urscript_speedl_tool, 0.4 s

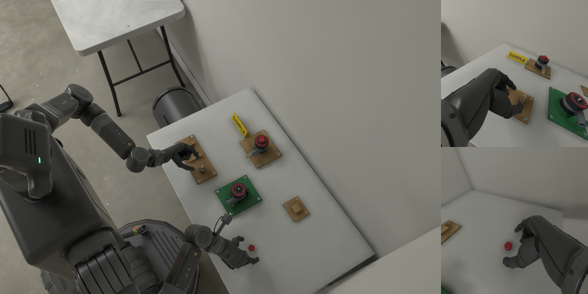R 74 1271 279, 48 80 35, 59 0 -81, 46, tips 15 5 124, 15 89 126, 6 43 74, -10 40 66, -21 39 59. L -123 1238 598, 72 64 -26, -34 0 -94, 22, tips 15 -21 124, 15 -72 126, 6 -44 74, -10 -40 66, -21 -39 60. Base. Camera 1303, -2 88 47, 100 2 0

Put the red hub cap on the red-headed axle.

speedl(in_tool([-0.006, -0.005, 0.016, -0.02, -0.01, -0.01]), a=5) # right
rq_move(150) # right
set_thumb([0.000, 0.013, 0.000]) # right
set_index([0.000, -0.010, 0.000]) # right
set_middle([0.000, 0.000, 0.000]) # right
set_ring([0.000, 0.000, 0.000]) # right
set_little([0.000, 0.000, 0.000]) # right
speedl(in_tool([0.000, 0.000, 0.000, 0.00, 0.00, 0.00]), a=5) # left
rq_move(197) # left
set_thumb([0.000, 0.000, 0.000]) # left
set_index([0.000, 0.000, 0.000]) # left
set_middle([0.000, 0.000, 0.000]) # left
set_ring([0.000, 0.000, 0.000]) # left
set_little([0.000, 0.000, 0.000]) # left
set_base([0.000, 0.000, 0.000])
